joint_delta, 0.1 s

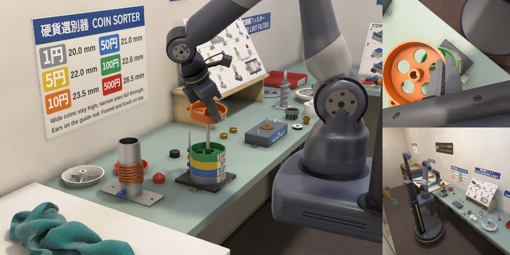R joints -13 24 104 -22 72 -23, 368 -10 209, -22 -42 -88, -74 66 -13, 2. Torso joints 518. Base. Camera -88 1067 586, 41 -85 -33, -90 -44 -1

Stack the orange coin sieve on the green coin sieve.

R499515508497479510498 B500500500
